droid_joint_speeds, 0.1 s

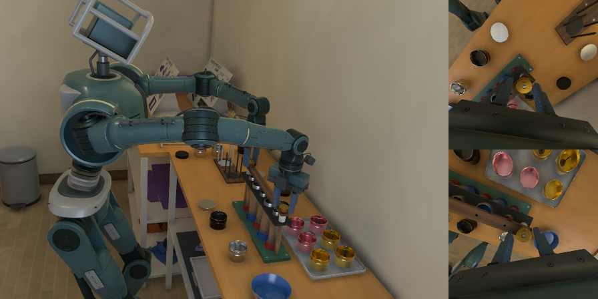R joints 110 26 -127 65 -61 73 161, 588 -223 193, 1 0 -100, 75 -66 1, 42. L joints 91 19 -90 77 91 -92 -165, 524 68 193, -1 1 -100, 69 73 0, 42. Torso joints 434. Base. Camera 290 -1233 830, 9 90 -41, 99 -6 9

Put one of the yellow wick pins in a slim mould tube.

[-0.06, 0.05, 0.14, 0.01, -0.12, 0.05, -0.97, 0.62, -0.01, 0.00, 0.03, -0.01, 0.00, -0.02, 0.64, 0.62, 0.000, 0.000, 0.000, 0.00]
